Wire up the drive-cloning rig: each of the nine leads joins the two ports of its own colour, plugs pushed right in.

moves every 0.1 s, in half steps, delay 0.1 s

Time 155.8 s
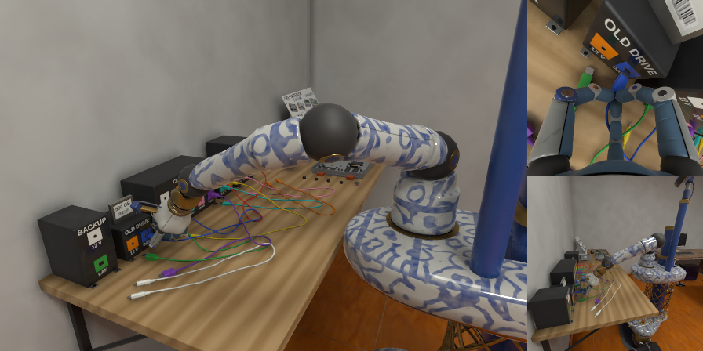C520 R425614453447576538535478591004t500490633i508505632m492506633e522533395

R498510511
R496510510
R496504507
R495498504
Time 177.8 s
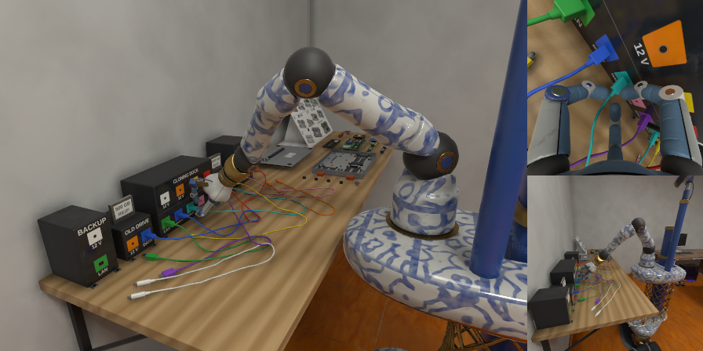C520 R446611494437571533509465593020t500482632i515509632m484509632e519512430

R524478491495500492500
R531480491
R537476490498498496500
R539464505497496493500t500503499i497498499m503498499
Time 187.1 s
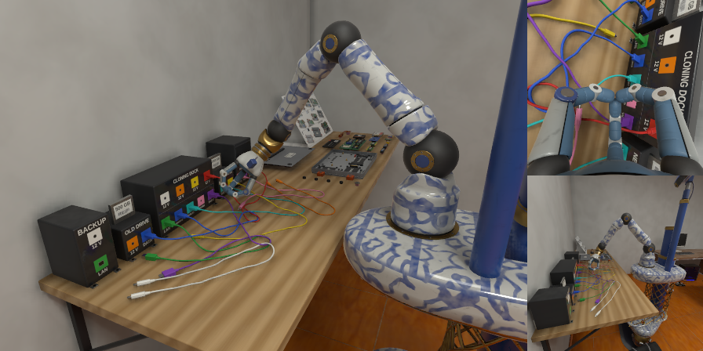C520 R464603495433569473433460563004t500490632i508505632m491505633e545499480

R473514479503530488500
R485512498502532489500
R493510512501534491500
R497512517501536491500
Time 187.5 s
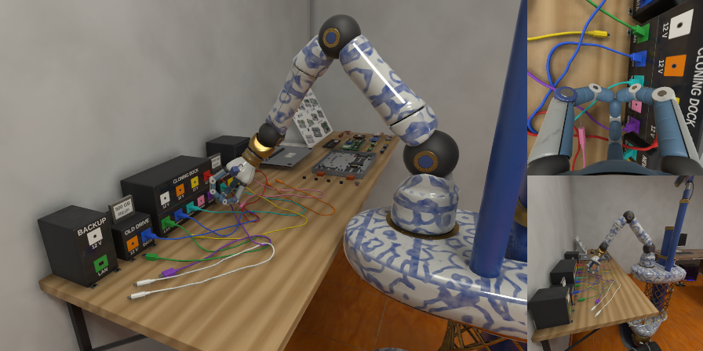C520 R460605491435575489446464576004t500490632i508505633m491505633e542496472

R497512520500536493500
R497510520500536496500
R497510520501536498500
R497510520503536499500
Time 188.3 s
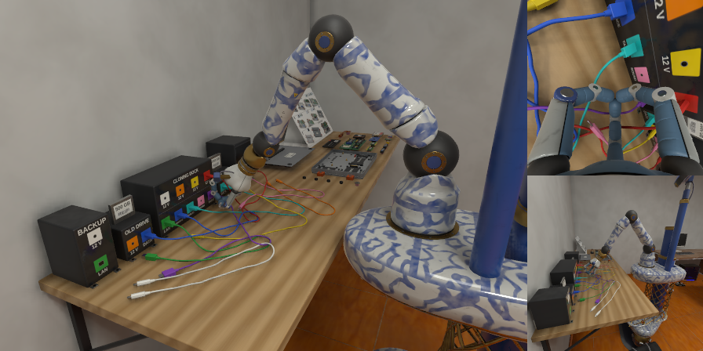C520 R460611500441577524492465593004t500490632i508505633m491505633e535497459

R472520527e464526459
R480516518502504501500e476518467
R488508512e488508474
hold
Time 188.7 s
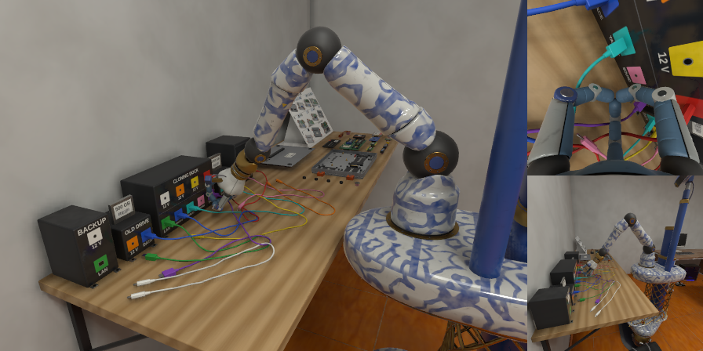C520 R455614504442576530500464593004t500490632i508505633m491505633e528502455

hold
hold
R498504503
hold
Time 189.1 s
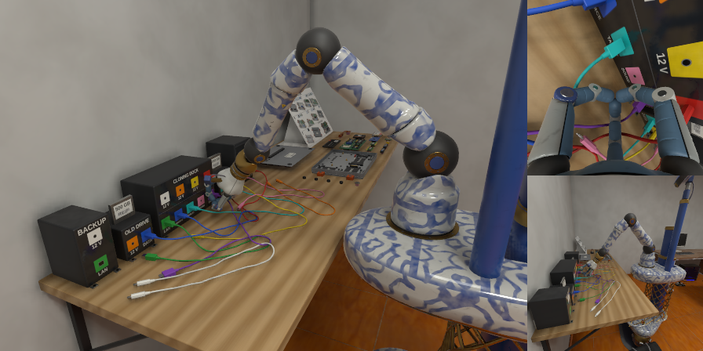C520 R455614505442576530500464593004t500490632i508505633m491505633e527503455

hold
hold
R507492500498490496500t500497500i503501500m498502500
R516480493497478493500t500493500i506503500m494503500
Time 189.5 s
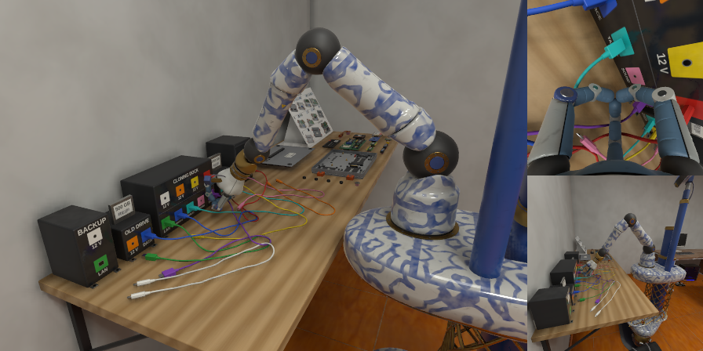C520 R455614504442576529499464593004t500490632i508505633m491505633e527503455

R523470493496470491500t500494500i506503500
R524466491496468491500m496502500
R522470495497470493500
R515476498499474495500e557480542
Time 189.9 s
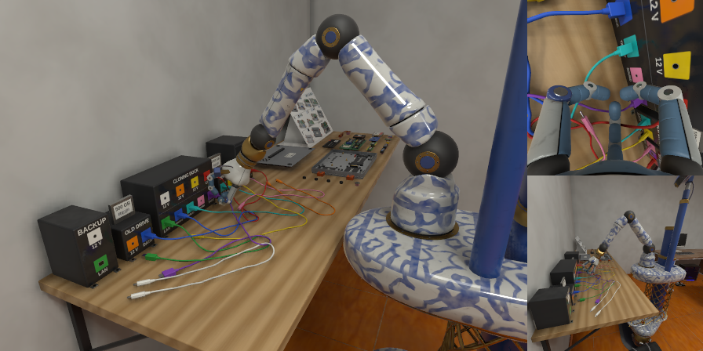C520 R460607501442580516478466591017t500483632i514508633m486508633e540496469

R514480499499476495500e526480495
R519484500498474492500
R525486501499468490500
R528490503499466490500
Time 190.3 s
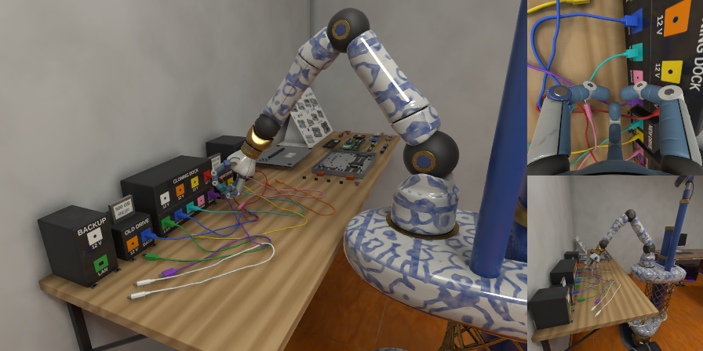C520 R464602500444582504458467585017t500483632i515508633m486508633e547493472

R526492507499466490500
R525492508499466490500
R525496508500466493500
R525498508500464493500
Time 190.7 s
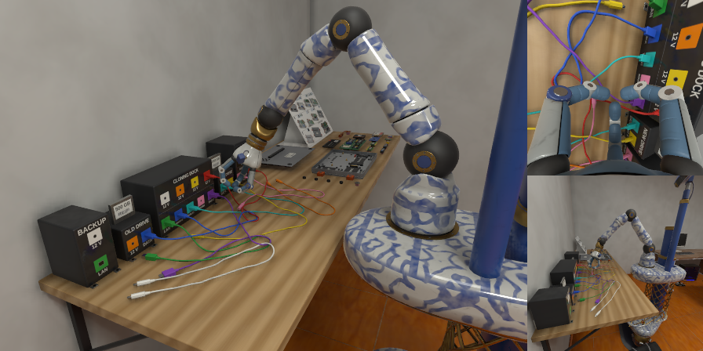C520 R470600500450586490436471571017t500483632i515508633m486508633e548492472

R523500512500464493500
R520504513499466495500
R518506516499466495500
R515510518500464496500
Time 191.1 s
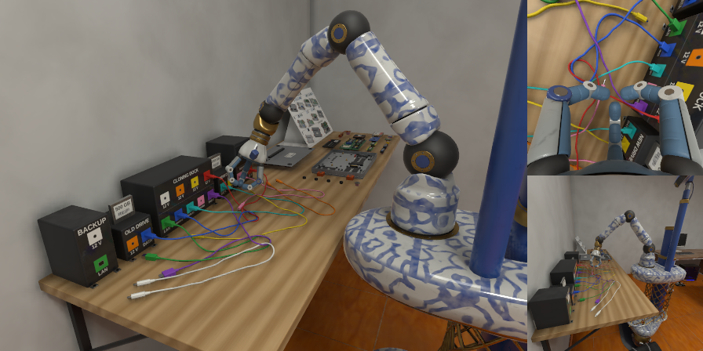C520 R476599502458588477418474551017t500483632i515508633m486508633e548494476

R511514521500464496500
R507518523503466495500
R505524526503466495500
R501526529503466495500
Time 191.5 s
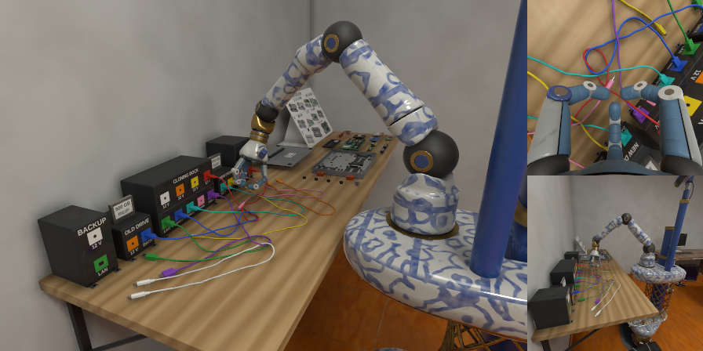C520 R479602506469590469406477526017t500483632i515508633m486508633e546499481

R498528529503468495500
R500522523500474496500
R500516516499482497500
R498510511500490500500
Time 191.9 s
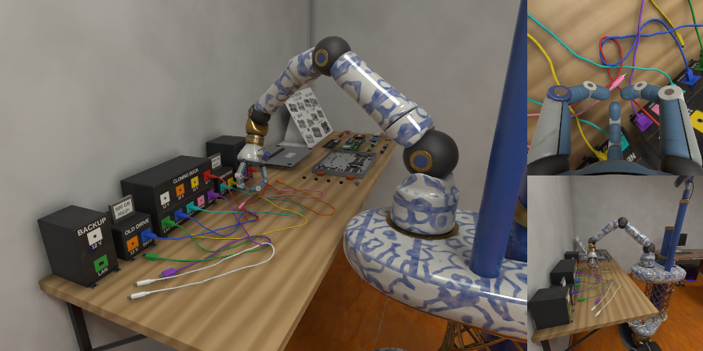C520 R479607511479591464402480504017t500483632i515508633m486508633e541507487

hold
hold
hold
hold
R493512500501500498500
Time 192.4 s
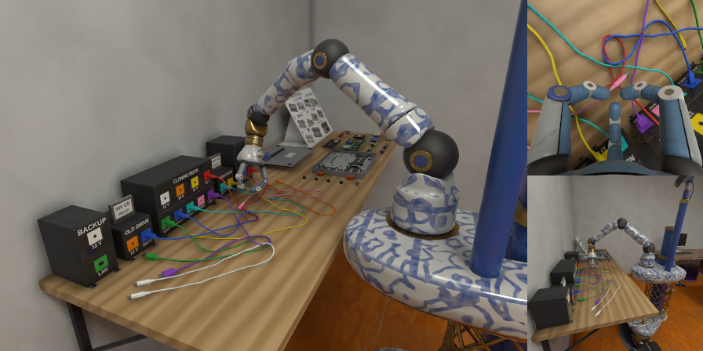C520 R479608511480591464402479502017t500483632i515508633m486508633e540509488

R489520498501498498500
R486524496503496499500
R486526496503496499500
R488522497
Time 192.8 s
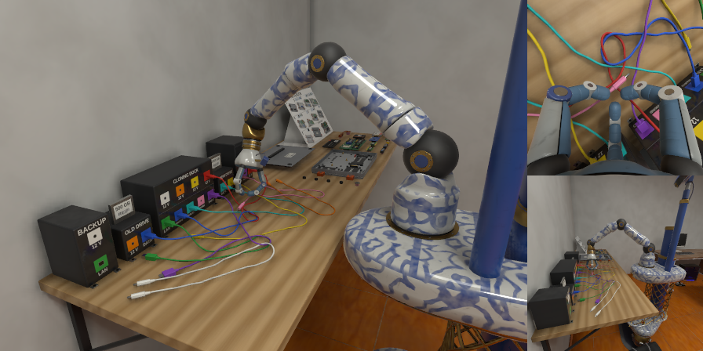C520 R477611510482592465402480499017t500483632i515508633m486508633e539510488

R491516499501500498500
hold
hold
hold
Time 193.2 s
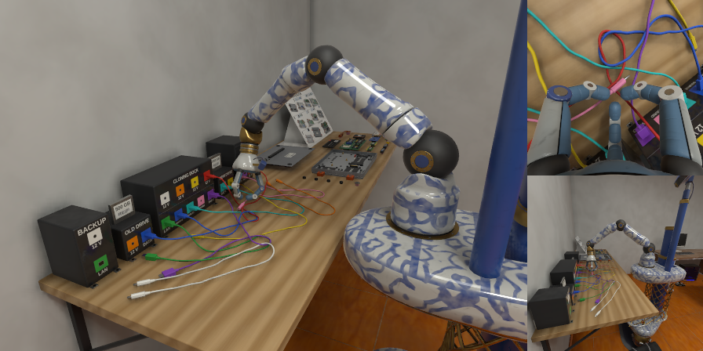C520 R476614509483592465402481499017t500483632i515508633m486508633e537512488

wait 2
R497512501503500499500
R497520498507500497500
R495524497507502497500
R497522498507502497500
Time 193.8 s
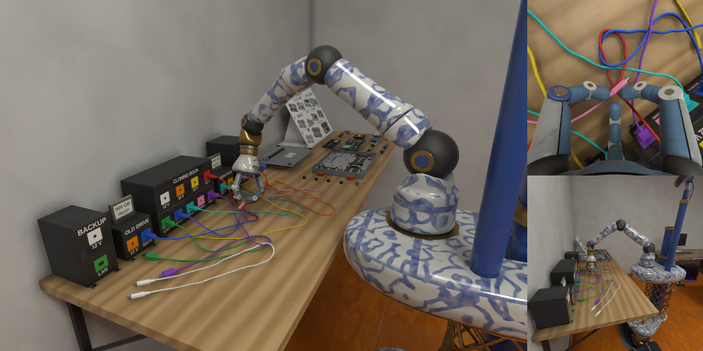C520 R476615509483593468402482498017t500483632i515508633m486508633e536512487

hold
hold
hold
R496504502t500505500i496497500m505498500
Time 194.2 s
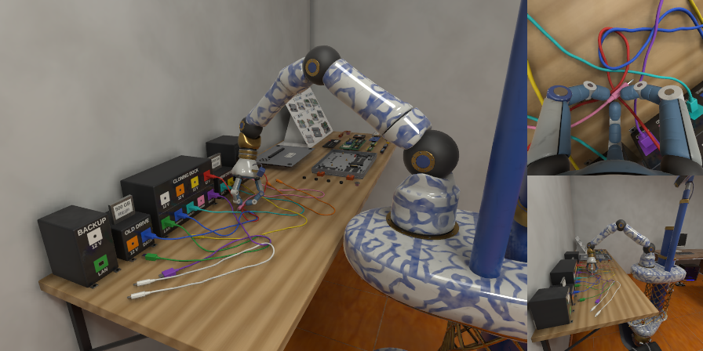C520 R476618508484594471401483499017t500483632i515508633m486508633e535512486

hold
R499504502t500505500i496497500m505497500
Rt500501500i498499499m502499499
Rt500503498i495498497m504497497
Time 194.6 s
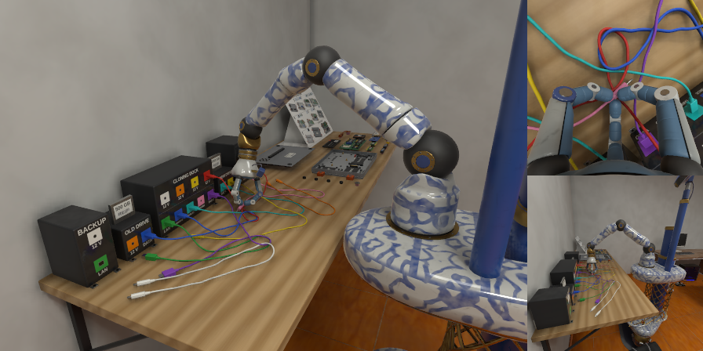C520 R476618508484594471401483499008t500488632i511506633m490506633e535512486

Rt500504498i494497496m506497496
R498500503t500503498i496498497m504497497
R498498503t500503498i498499499
R496494502i501500501
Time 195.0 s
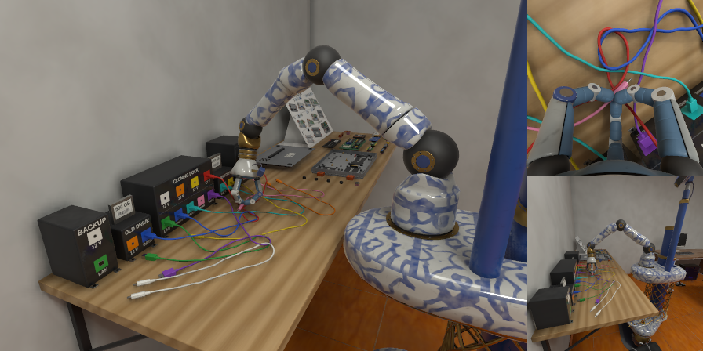C520 R476618508484594471401483499003t500489632i506504629m492506632e535512486

R496488500m504496497
R496484495
R494484491
R490486489
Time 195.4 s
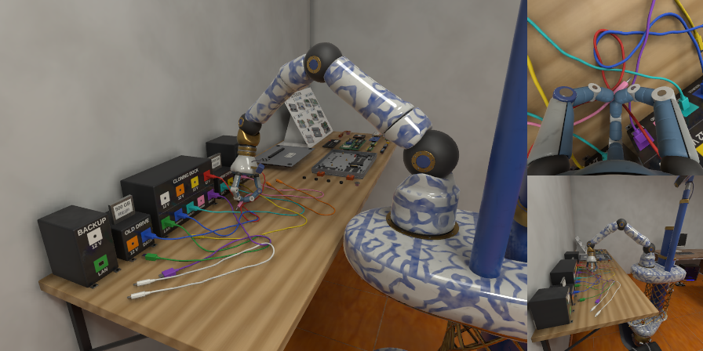C520 R475614507484594471401483499004t500489632i507504630m492506632e535510485

R490490489
R492494490t500503498i498499499
hold
hold
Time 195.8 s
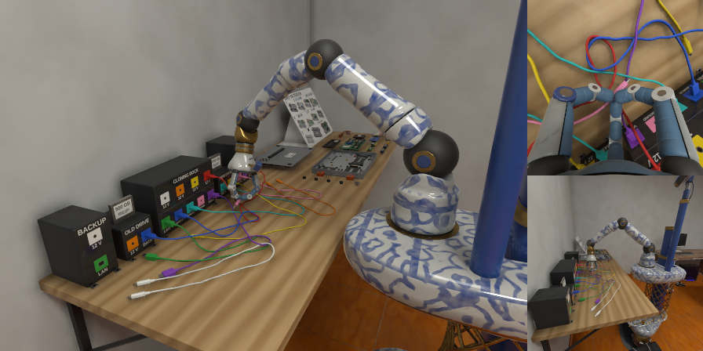C520 R474612504484594471401483499003t500489632i507503630m492506632e535508483

hold
Ri499500501m503497498
Rt500503499
hold
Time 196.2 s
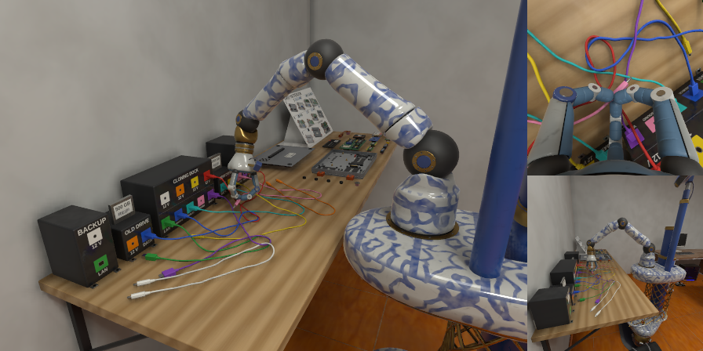C520 R474612504484594471401483499003t500489632i506503630m492506633e535508482

hold
Ri500500501
R497502501496502502500
R499500495486504508500i501501501m503497498
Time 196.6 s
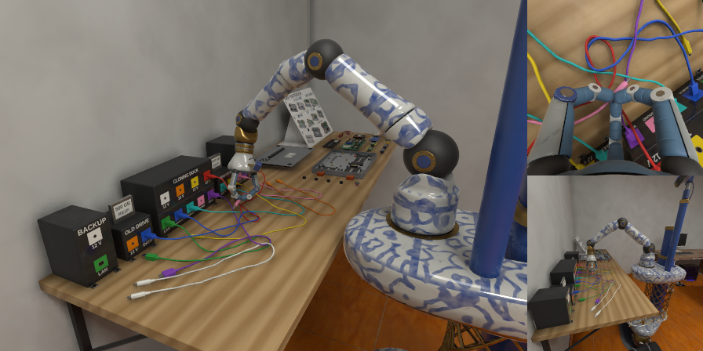C520 R474612504484594470401483499003t500489633i506503631m491506633e535508482

R501500491477504511500t500502499m502498498
R501502487472504516500
R499502483469504516500
R496500479469506516500m502498499e516506524
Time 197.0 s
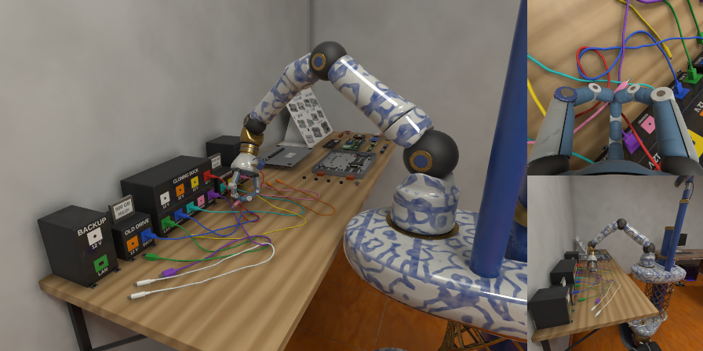C520 R474611500474586455404474506003t500489633i507504631m491506633e539510488

R490500475472506516500t500501499i501500501e512504514
R480502467478506513500m501498499
R475502461482506510500
R471502459486506508500
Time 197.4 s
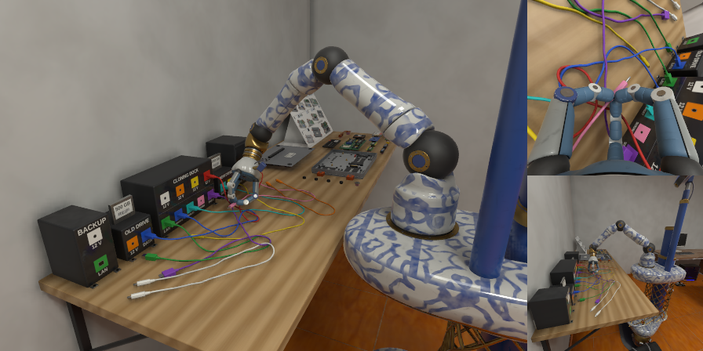C520 R471610493464573442407466516004t500489633i507504632m492506633e542513493

R468502460489508507500
R467504461492508505500
R466504463495508504500
R464502464496510502500
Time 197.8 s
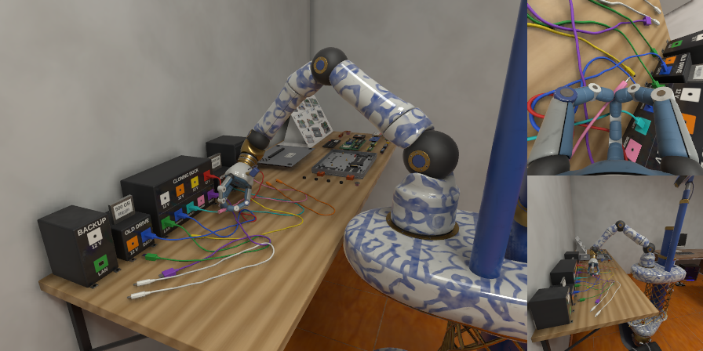C520 R464610484457567439410464523004t500489633i508504632m491506633e541513493

R465500469500514500500
R472500481505522496500
R484500495504528493500
R496500510505532491500
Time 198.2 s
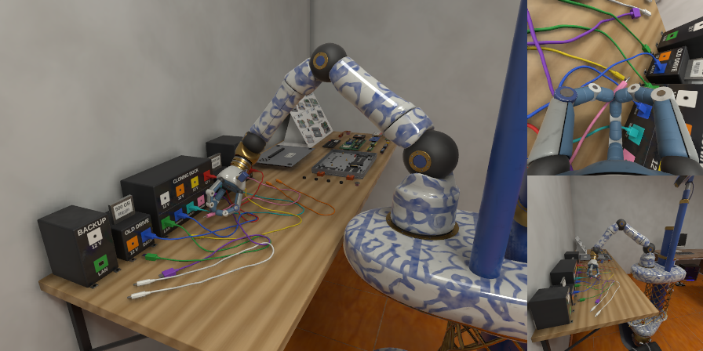C520 R457610477451568446413465535004t500489633i508504632m491506633e539511489

R502502520507534493500
R504502524506534494500
R503500525503534495500
R504500524502534497500
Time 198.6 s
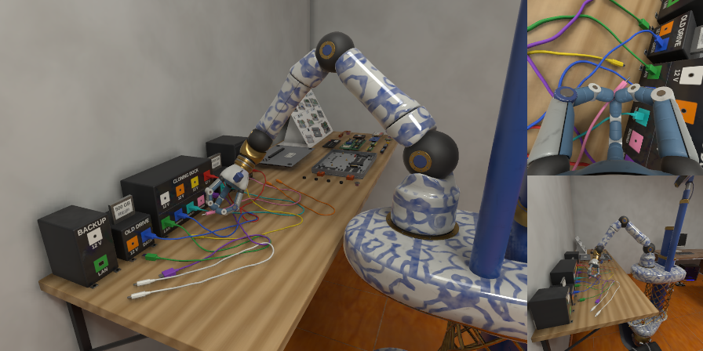C520 R458610482443573463423467555004t500489633i508504632m491506633e543505486

R504502524502536501500
R502500524501536503500e522478495
R503500525500536504500e521482496
R503500525501534505500
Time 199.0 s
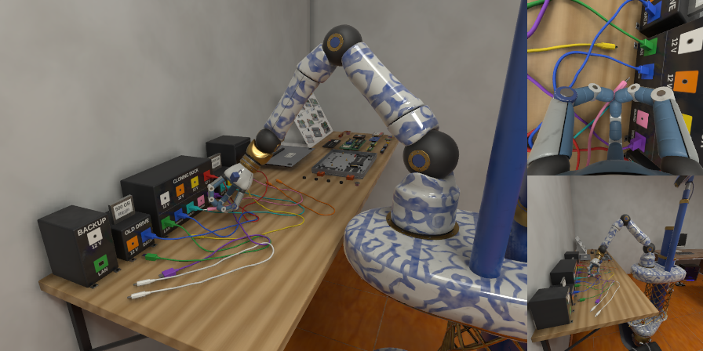C520 R459609487434573480441467573004t500489633i508504632m491506633e547501485

R503502525500534504500
R503502525498536503500
R503502525498536503500
R500500526499536502500
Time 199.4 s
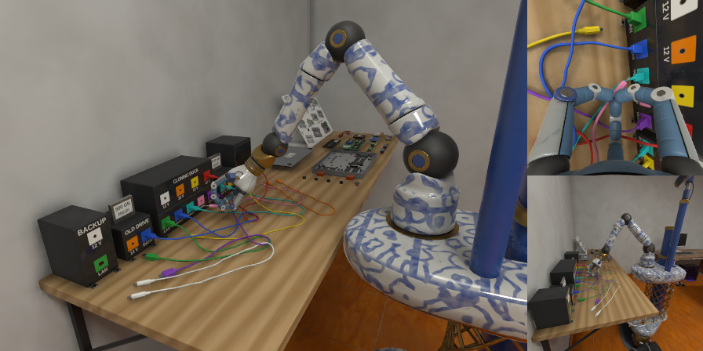C520 R460610491430571498463466586004t500489633i508504632m491506633e548499483

R499502528500536500500
R499504525500536500500
R497504524500536500500
R496506526502538501500e452498405
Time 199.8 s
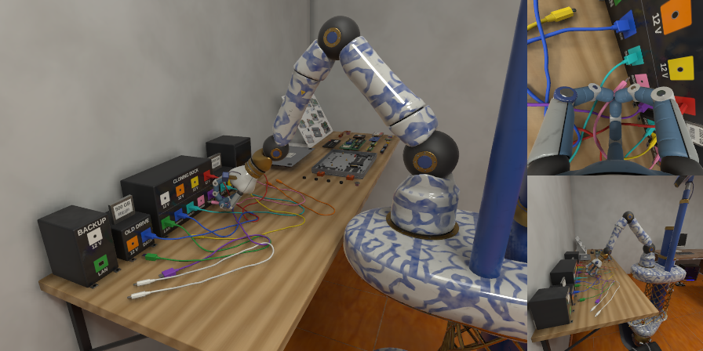C520 R461610497431571516487466593004t500489633i508504632m491506633e542497473

R488512528502534501500e443510397
R473516528502526504500e440524407
R467516527502516504500e449530429
R471514520e465522453
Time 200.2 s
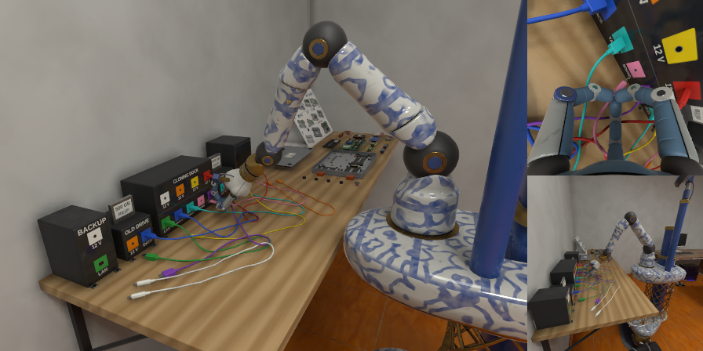C520 R458613503436570531508465593004t500489633i508504632m491506633e531500458

R481512512500502500500
hold
hold
hold
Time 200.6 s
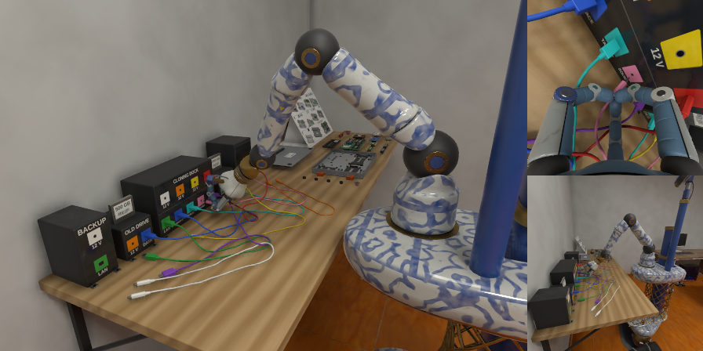C520 R455614504436570533510465593004t500489633i508504632m491506633e527503455

hold
hold
R495502509496500502500
R491502511492500505500e503498502
R491504511493498503500e499500495
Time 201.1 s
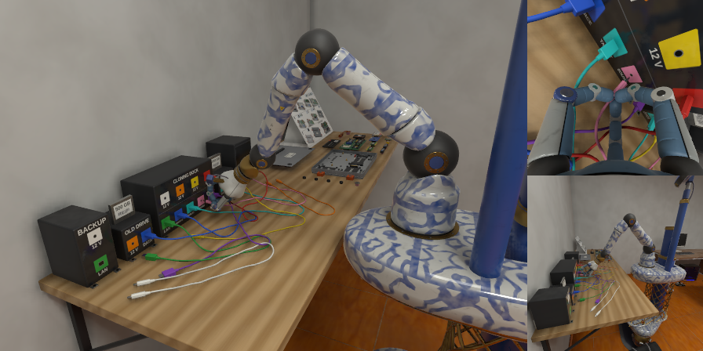C520 R454614505435569532511467594004t500489633i508504632m491506633e527503456

R492506509e496502484
R492506509e494502480
R495508509e492502479
R495510509e491504476
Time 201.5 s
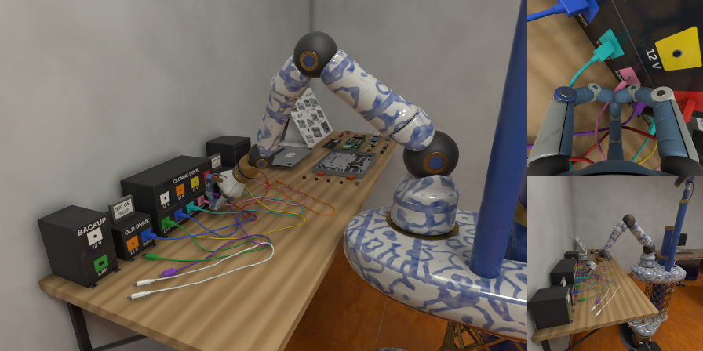C520 R453614506434569530510469594004t500489633i508504632m491506633e526505458

R495510509e491504476
R496504507e494500475
R495498504e496496472
R495496501e497494470
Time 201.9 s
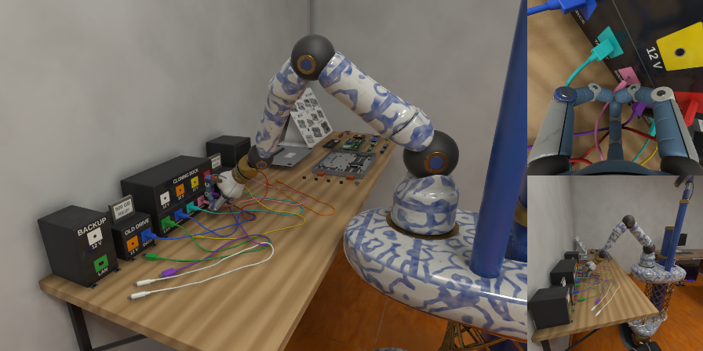C520 R452615507434569530510469594004t500489633i508504632m491506633e525506456

R495496501e499494471
Re500496477
hold
hold
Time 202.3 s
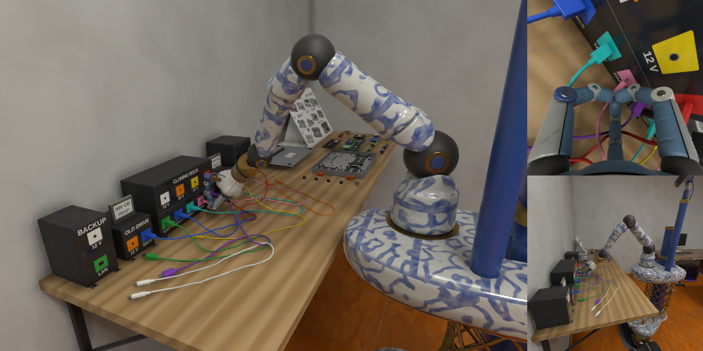C520 R452614507434569530510469594004t500489633i508504632m491506633e525506455

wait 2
R494502506t500503498i498499498m504497497
R489502507504500500500t500505497i495498497m507495495
R489504507506500501500t500506496i494497496m508495494
R489504507t500507496i494497496m509494493e487508459
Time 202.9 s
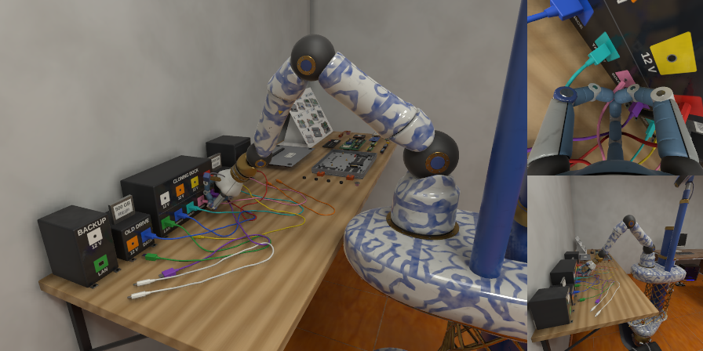C520 R451614507434569531510467594003t500489633i506503631m491506633e524506454

R488504509503500502500t500508495i494497496m511493492
R486504508505500503500t500509495i494496495m512492491
R483504508506500501500t500510494i493496494m513492490
R482504510t500511493i492495493m514491489
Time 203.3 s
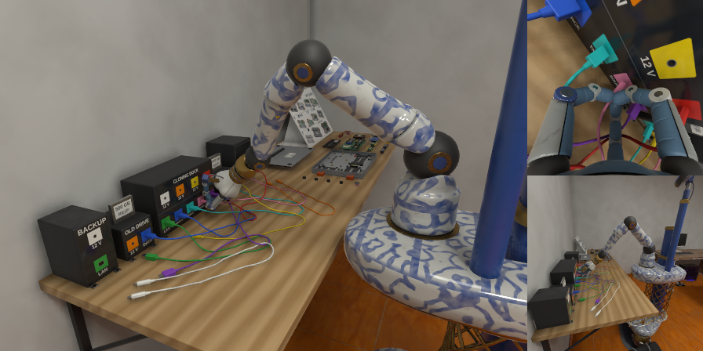C520 R450614508433567533511464593001t500489633i504502630m491506633e521509450

R484506511
R481506512
R480504514
hold
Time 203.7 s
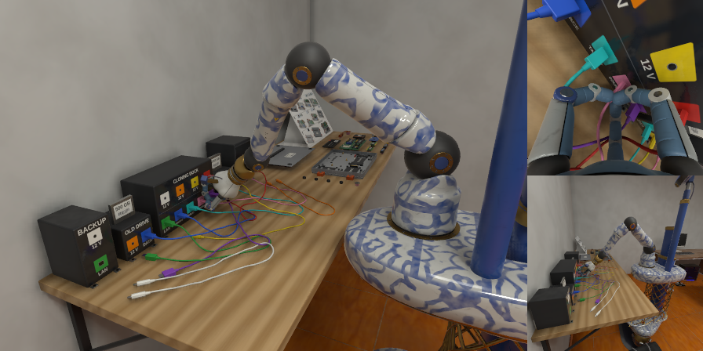C520 R449614508434567535511463592001t500489632i504502630m491506632e521510449

Rt500510494i493496494m513492490
R481506512t500508496i496498497m510494494
Rt500505498i500501500m506496497
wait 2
R490506508t500504499i501501501m505497498
R497504505t500500499i505503502m501500499
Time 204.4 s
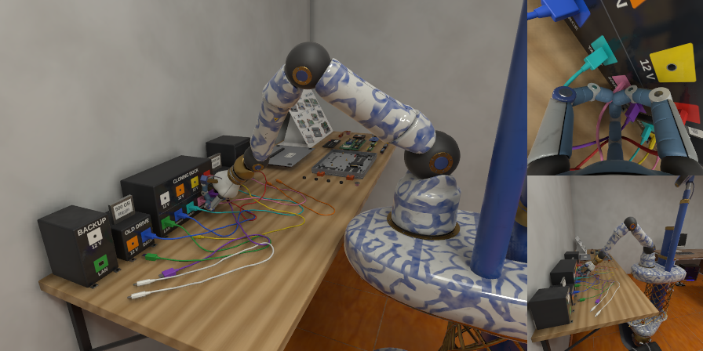C520 R449614508434566535511463592002t500489632i504502629m491505632e521510449

R498504503t500495500i509506503m496502500
R498504503t500494501i510506503m494503501
R501500503t500494501m493504501
R504496500498500496500m494503501
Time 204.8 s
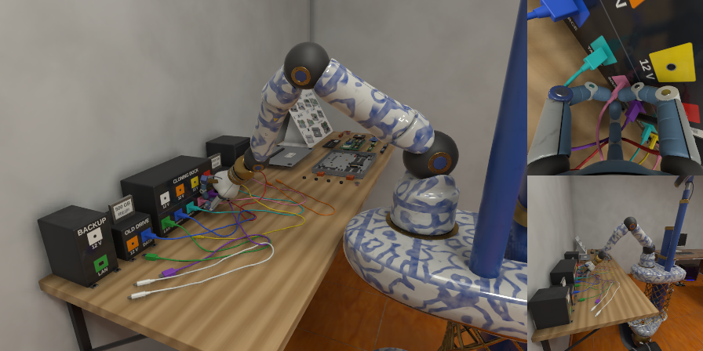C520 R449614508433566535511463592014t500484632i513507632m487507632e521510448

R510490499495500492500t500499500
R515482495493500489500m499500500
R518478494494500487500m501500500
R520478494495500490500m502499500
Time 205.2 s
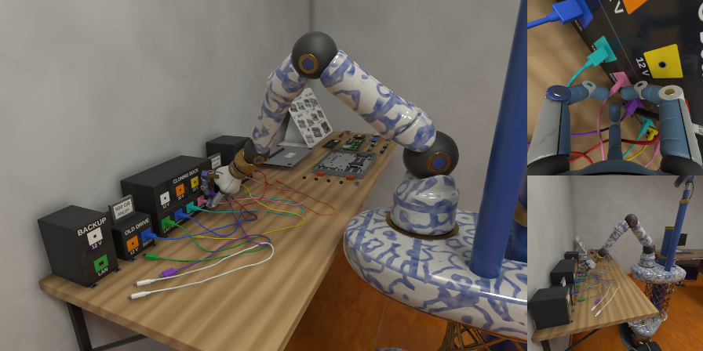C520 R452610506438571532509465593020t500482633i515509633m483509633e525505451

R524482491495500492500
R529484487
R528476477499498497500
R523466467498494496500i499500500
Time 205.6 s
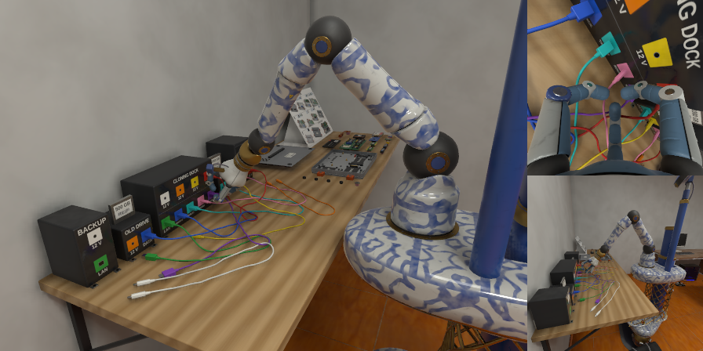C520 R458606503441574531507467594019t500482633i515509633m485509633e532498452

R511466451497490493500t500501500
R497470435496486491500
R488482420497482489500
R485498413497480489500
